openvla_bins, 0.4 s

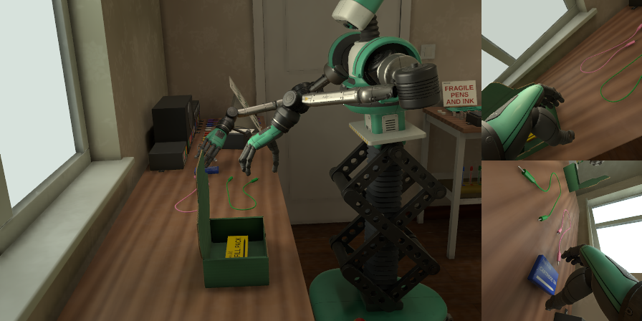R -135 4 1920, -53 82 21, -6 21 -98, 91, tips 15 -6 125, 21 100 125, 4 100 125, -12 100 122, -28 100 105. L 60 24 1394, 5 95 30, 100 -6 0, 62, tips 15 -8 124, 22 -85 126, 4 -85 126, -12 -86 121, -27 -87 109. Base. Camera 1371, -5 -95 -30

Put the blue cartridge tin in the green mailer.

126 129 129 130 123 129 241 128 128 128 128 128 128 128 128 128 128 128 128 128 128 128 128 128 128 128 128 128 166 128 128 128 128 128 128 128 128 128 128 128 128 128 128 128 128 128 128
